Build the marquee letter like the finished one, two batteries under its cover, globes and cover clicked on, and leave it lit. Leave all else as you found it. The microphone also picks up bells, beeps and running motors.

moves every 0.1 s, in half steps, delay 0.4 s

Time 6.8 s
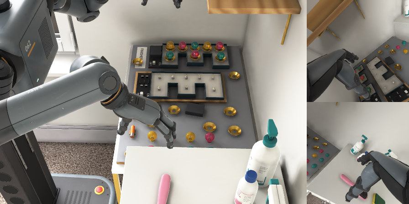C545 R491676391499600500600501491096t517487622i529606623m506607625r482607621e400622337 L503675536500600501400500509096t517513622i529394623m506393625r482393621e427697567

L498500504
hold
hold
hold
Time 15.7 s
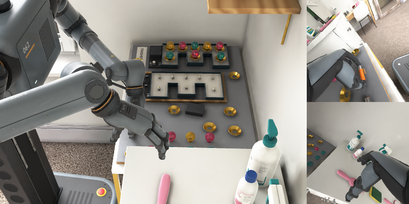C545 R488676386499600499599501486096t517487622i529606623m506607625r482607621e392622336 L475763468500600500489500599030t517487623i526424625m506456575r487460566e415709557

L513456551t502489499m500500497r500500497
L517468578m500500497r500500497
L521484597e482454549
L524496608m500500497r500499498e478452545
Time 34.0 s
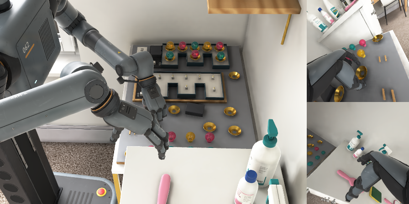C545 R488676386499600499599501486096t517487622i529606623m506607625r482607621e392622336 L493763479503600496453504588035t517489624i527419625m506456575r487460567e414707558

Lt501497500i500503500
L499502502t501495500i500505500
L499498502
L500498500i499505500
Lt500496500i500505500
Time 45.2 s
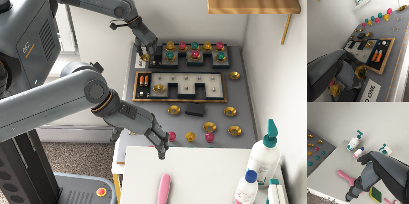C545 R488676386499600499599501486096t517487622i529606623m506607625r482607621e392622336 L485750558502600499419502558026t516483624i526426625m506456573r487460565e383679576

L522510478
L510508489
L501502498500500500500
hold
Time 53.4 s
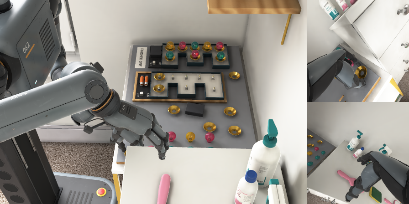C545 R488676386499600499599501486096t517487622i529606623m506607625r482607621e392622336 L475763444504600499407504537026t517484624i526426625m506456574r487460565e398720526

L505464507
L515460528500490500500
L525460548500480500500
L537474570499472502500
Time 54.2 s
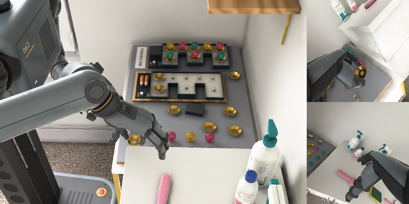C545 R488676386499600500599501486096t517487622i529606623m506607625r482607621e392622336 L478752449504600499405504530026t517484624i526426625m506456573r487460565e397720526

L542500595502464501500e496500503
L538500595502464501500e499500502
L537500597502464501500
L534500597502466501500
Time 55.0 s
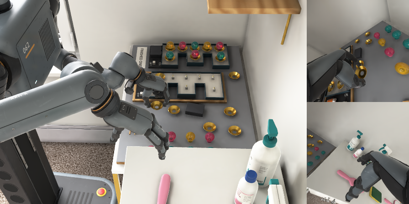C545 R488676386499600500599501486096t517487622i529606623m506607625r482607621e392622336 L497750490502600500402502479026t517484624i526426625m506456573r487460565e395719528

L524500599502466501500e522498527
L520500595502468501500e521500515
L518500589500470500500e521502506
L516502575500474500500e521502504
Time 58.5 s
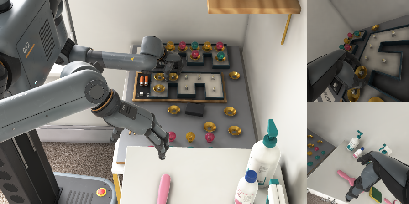C545 R488676386499600499599501486096t517487622i529606623m506607625r482607621e392622336 L512759539500600500434500425027t517485624i526426625m506456573r487460565e406720530

L499490497t500499500
L499474493m500500501
L498466472e506502496
L497468443e511500505
L496476418e515500501
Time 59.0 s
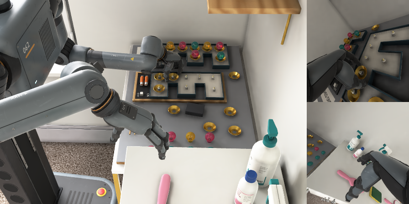C545 R488676386499600499599501486096t517487622i529606623m506607625r482607621e392622336 L512759539500600500434500425031t517487624i526422625m506456574r487460566e406720530

L495488402e517504484
L494498394e522502487
L494500396e528502489
L494504410e531500495
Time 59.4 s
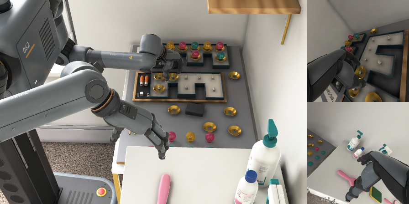C545 R488676386499600499599501486096t517487622i529606623m506607625r482607621e392622336 L512754535500600500434500425030t517486624i526422625m506456575r487460566e407721530

L495510424e527502491
L496516445
L497522465
L499518484
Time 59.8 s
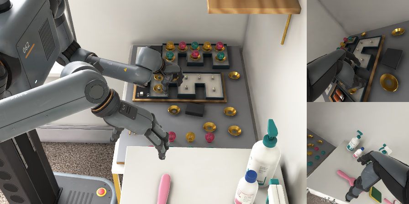C545 R488676386499600499599501486096t517487622i529606623m506607625r482607621e392622336 L510752511500600500434500425030t517486624i526422625m506456575r487460566e412721528

L500510496500502500500
hold
hold
hold
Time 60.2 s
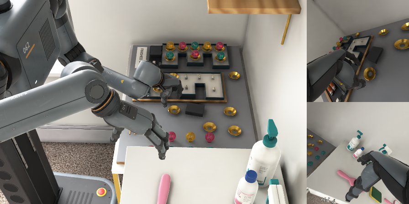C545 R488676386499600499599501486096t517487622i529606623m506607625r482607621e392622336 L510755499500600500434500425030t517486624i526422625m506456575r487460566e416721525

hold
L508506493501500498500t500503500i500497500
L513514487504500496500e520498505
L513524488504500496500e518496509
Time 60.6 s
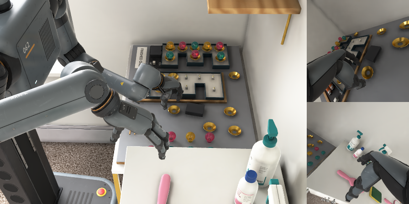C545 R488676386499600499599501486096t517487622i529606623m506607625r482607621e392622336 L510757498500600500433500426030t517486624i526422625m506456575r487460566e416721525

L507530495504500497500
L502528496501500498500
L500518500
L500510500
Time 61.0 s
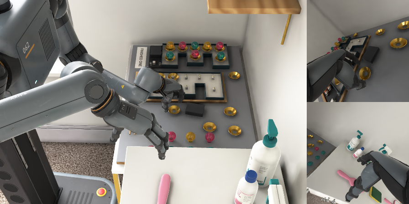C545 R488676386499600499599501486096t517487622i529606623m506607625r482607621e392622336 L512759496502600502433503426034t517488624i527419625m506456575r487460566e418721525

hold
hold
hold
L497502501t501495500i500505500
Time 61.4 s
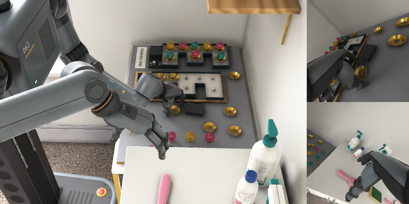C545 R488676386499600499599501486096t517487622i529606623m506607625r482607621e392622336 L512763495503600503433504426035t516489624i527419625m506456575r487460566e419721525

L497498501
hold
Lt500496500i500506500
Lt500497500
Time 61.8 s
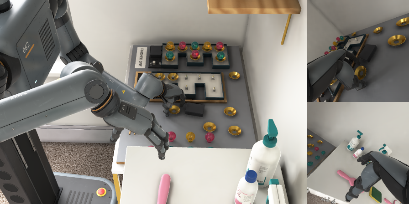C545 R488676386499600499599501486096t517487622i529606623m506607625r482607621e392622336 L512763495503600503433504426034t516489624i527419625m506456575r487460566e419721525

L500498500t500501500i500501500
Lt500499499i500501499m500500499
Lr500500499
Lt500497500i500503500
Lm500500499
L500498500t500498500
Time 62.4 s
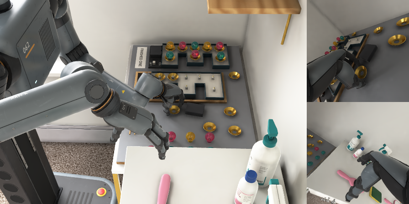C545 R488676386499600499599501486096t517487622i529606623m506607625r482607621e392622336 L512763495503600503433504426027t517484624i526426625m506456575r487460566e419721525

L500496500
L500494500
L500490500
L500486500
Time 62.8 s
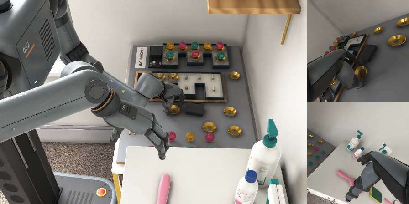C545 R488676386499600499599501486096t517487622i529606623m506607625r482607621e392622336 L512763495503600503433504426026t517484624i526426625m506456574r487460565e419721525

L500482500
L501474503
L503466508
L508462524500496500500
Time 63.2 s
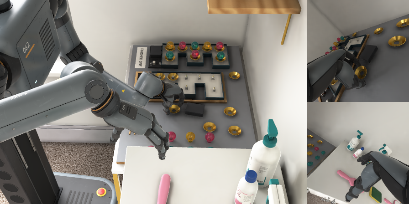C545 R488676386499600499599501486096t517487622i529606623m506607625r482607621e392622336 L512762495503600503433504426027t517484624i526426625m506456573r487460565e419721525

L514462543499492502500
L523472565498488504500e515496519
L529486581496486503500e516494526
L530496584497486501500
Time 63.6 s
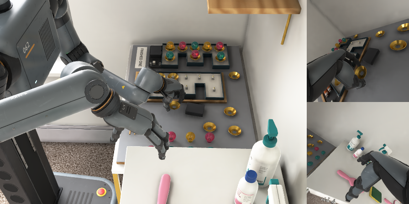C545 R488676386499600499599501486096t517487622i529606623m506607625r482607621e392622336 L512756496503600503433504426027t517484624i526426625m506456573r487460565e419721525

L524500577499488502500
L521502566499488502500
L517504551499490502500
L513508538
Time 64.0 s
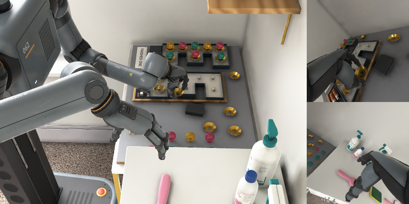C545 R488676386499600500599501486096t517487622i529606623m506607625r482607621e392622336 L517750509501600501439502420027t517484624i526426625m506456573r487460565e422720529

L508510524
L503508513
hold
hold
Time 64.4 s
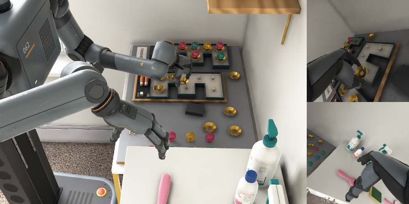C545 R488676386499600499599501486096t517487622i529606623m506607625r482607621e392622336 L522751523500600500446500416027t517484624i526426625m506456573r487460565e424719531

L500498500
hold
hold
hold
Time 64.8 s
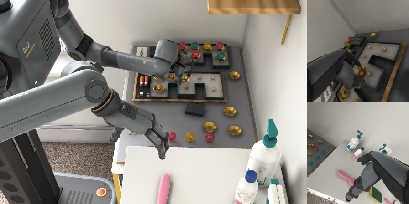C545 R488676386499600499599501486096t517487622i529606623m506607625r482607621e392622336 L523752527500600500447500415027t517484624i526426625m506456573r487460565e424719533

L506504492
L512506486
L514512485
L510516489
L505520494
L501522498
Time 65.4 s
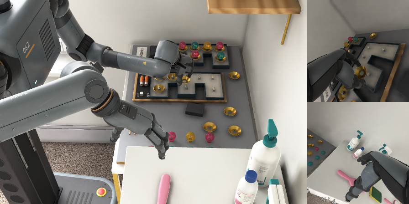C545 R488676386499600499599501486096t517487622i529606623m506607625r482607621e392622336 L524753526500600500447500415027t517484624i526426625m506456573r487460565e425719532

L500522500
L500520500
L500512500e499498506
hold
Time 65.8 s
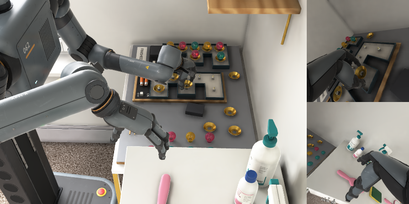C545 R488676386499600499599501486096t517487622i529606623m506607625r482607621e392622336 L525756524500600500447500415027t517484624i526426625m506456573r487460565e427719531

Lt501497500
hold
Lt500498500
Lt499500500i500501500
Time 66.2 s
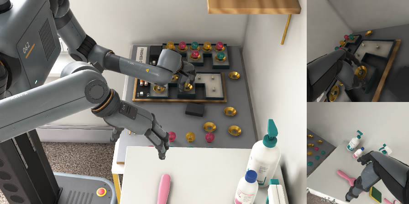C545 R488676386499600499599501486096t517487622i529606623m506607625r482607621e392622336 L525760524500600500447500415026t517484624i526427625m506456573r487460565e426719531

Lt500501500i500499500
Lt500503500i500498500
Lt500503500i500498500
Lt500504500i500497500
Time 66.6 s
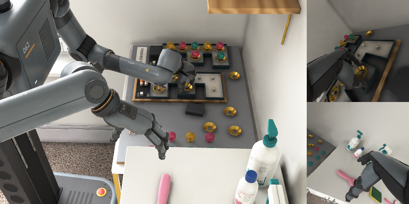C545 R488676386499600499599501486096t517487622i529606623m506607625r482607621e392622336 L525760524500600500447500415025t517483624i526427625m506456573r487460565e426719531

Lt500501500i500497500m500500501r500500501
Lt500499500
L501496498
L503482495t500499500m500500501
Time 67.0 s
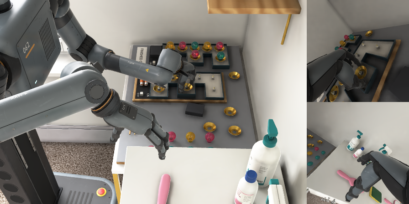C545 R488676386499600499599501486096t517487622i529606623m506607625r482607621e392622336 L525760524500600500447500415028t517485624i526425625m506456573r487460565e426719531

L504468487500504500500
L512466466500518500500
L522472446500530500500
L527484437500536500500
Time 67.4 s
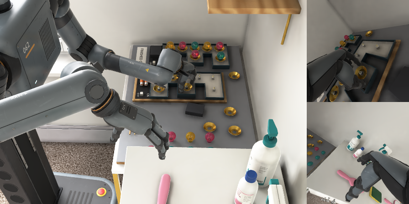C545 R488676386499600499599501486096t517487622i529606623m506607625r482607621e392622336 L526759523500600500447500415029t517485624i526422625m506456574r487460566e426719531

L528494431498538499500
L528498431498538499500
L528498431500538500500e528492498
L529500429500538500500e530490499
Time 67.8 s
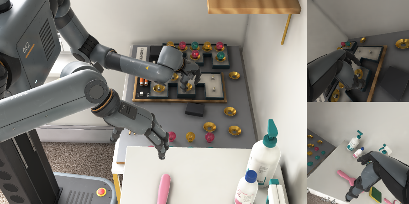C545 R488676386499600499599501486096t517487622i529606623m506607625r482607621e392622336 L529752515500600501434500425029t517485624i526422625m506456575r487460566e429718530

L529500432498538499500
L529500429498538499500
L528500431498536499500
L526506435498534499500
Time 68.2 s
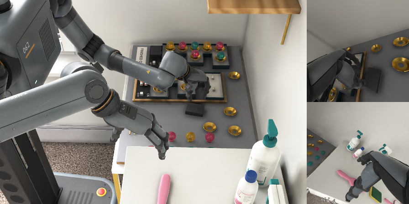C545 R488676386499600499599501486096t517487622i529606623m506607625r482607621e392622336 L535752500500600501415500447029t517485624i526422625m506456575r487460566e435717529

L524512443500532500500
L515518461500522500500
L508520479498512499500
L502516492
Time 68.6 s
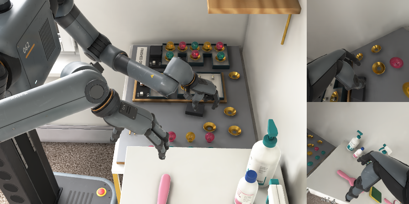C545 R488676386499600499599501486096t517487622i529606623m506607625r482607621e392622336 L542752485500600500404500472029t517485624i526422625m506456575r487460566e441715527

hold
L500500500
hold
hold
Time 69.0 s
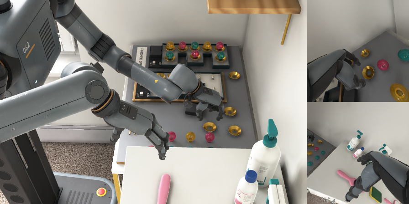C545 R488676386499600499599501486096t517487622i529606623m506607625r482607621e392622336 L545756477500600500401500486029t517485624i526422625m506456575r487460566e445713524

L501506489502500496500t500504500i500496500
L501514480501500494500
L500524482501500494500
L498530490500500496500
L499526497
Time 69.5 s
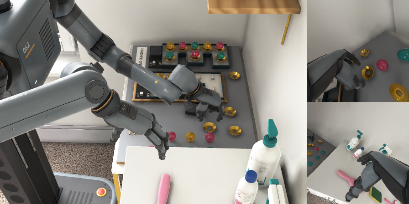C545 R488676386499600499599501486096t517487622i529606623m506607625r482607621e392622336 L545757477500600500401500486029t517485624i526422625m506456575r487460566e445713524

L500518500
hold
L500504500
hold
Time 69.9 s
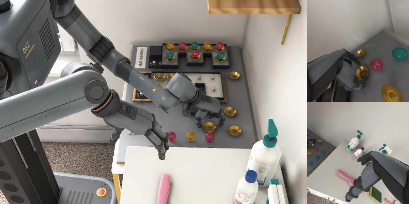C545 R488676386499600499599501486096t517487622i529606623m506607625r482607621e392622336 L545762474504600501401504486035t517489624i527418625m506456575r487460566e445714522

hold
L500500500t501496500i500502499
L500498500t500494500i499507499
Li499505500
Lt500496500i500505500
Lt500497500i499504500
